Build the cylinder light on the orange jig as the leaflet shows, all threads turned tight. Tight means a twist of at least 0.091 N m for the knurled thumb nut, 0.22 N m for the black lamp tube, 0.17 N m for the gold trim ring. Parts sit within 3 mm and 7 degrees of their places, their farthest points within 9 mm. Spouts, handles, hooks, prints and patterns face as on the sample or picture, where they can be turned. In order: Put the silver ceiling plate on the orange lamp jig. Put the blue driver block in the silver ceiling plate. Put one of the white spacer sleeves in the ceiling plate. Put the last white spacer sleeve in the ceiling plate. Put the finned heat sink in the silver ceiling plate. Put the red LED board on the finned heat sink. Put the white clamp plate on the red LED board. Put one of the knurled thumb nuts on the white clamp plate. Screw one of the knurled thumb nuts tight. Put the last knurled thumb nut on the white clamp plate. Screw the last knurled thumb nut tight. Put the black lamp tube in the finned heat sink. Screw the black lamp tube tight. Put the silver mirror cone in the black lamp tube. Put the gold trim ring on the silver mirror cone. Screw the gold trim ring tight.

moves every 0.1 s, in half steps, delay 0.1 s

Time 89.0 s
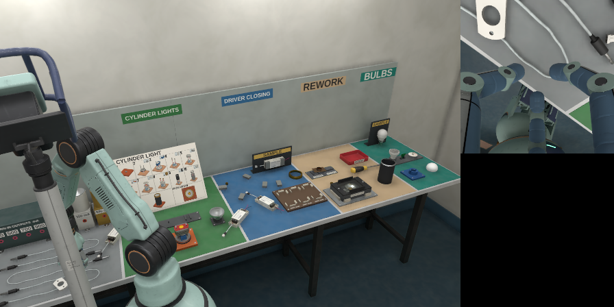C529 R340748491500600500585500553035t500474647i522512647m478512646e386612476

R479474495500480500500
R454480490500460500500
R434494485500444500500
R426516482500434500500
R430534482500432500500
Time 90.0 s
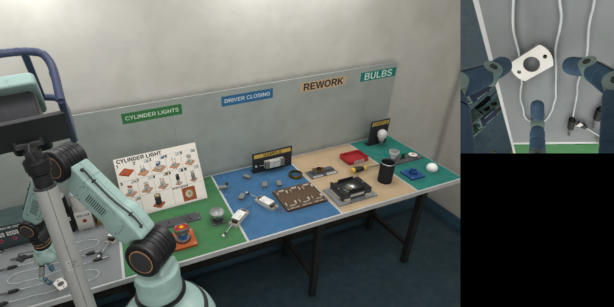C529 R318756485501600500518500598062t500461647i534520647m466520646e370624474

hold
R500500500
hold
R499504498t500501500i499499500
R501516497t500504499i495497499m504497499
R500528496t500504500i497498500m503498500
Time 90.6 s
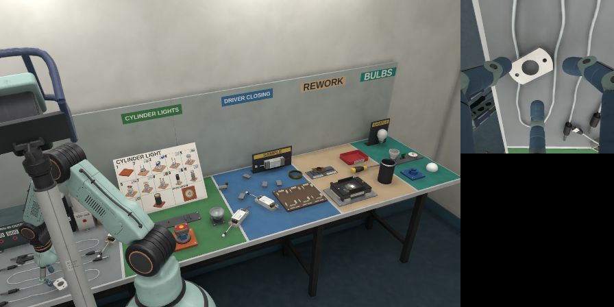C529 R318757485500600500517500599062t500461647i533520647m466520646e369625475

R499534498t500503500i496497499m504497500
R499534498t500499500i500499500m499500500
R500530500t500500501i501500500m500500501
R500522500t500500501
R500512500t500501500
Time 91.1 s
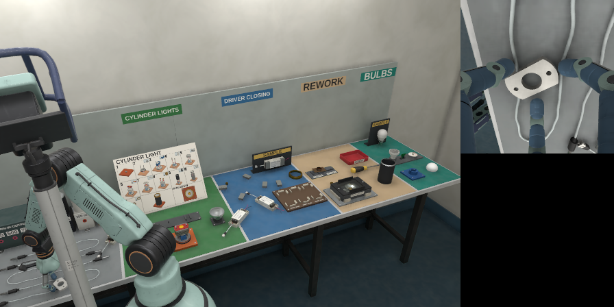C529 R318766485500600500517500599056t500464647i531517646m469518647e365630476

Rt500502500i499500500m501500500
Rt500511500i490495500m510494500
Rt500504499i496498499m505497499
Rt500509497i492496497m510494497
R501506502500502500500t500512496i489494496m512493495
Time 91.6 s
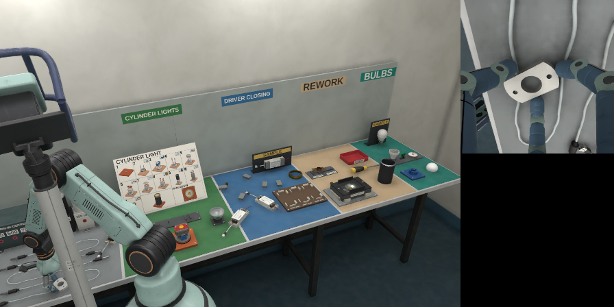C529 R318766484500600500517500599044t500468646i525514645m475515646e365630476

hold
R501502502500500500500m510494497
Rt500509498
hold
hold
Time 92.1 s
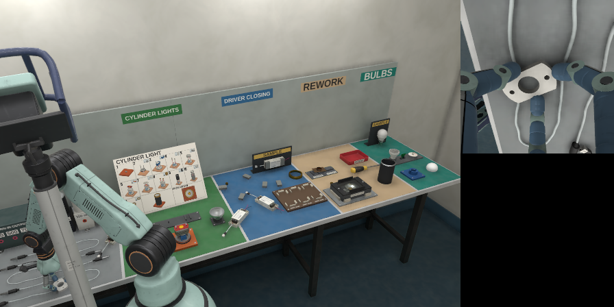C529 R318766485500600499517501598039t500471646i523513645m476514646e365630476

R503496501
R503486501
R509474504
R520462508500498500500t500502499i499499499m503497498
R535454516500494500500i501501500m502497499
R552450523500490500500t500503500i500500501m502498500
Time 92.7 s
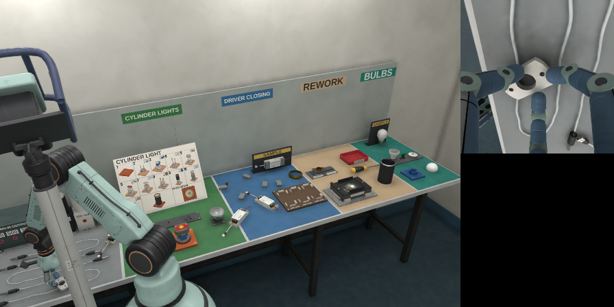C529 R323758487499600500515500599026t500477644i517510643m482510643e371623476

R567450531500484500500t500503500i498499500m503498500
R580450538500478500500t500495502i505503503m495503503
R585454539501476497500t500499501i501500501m499500501
R590458539501474497500t500497502i504502503m495502503
R561474527499482498500
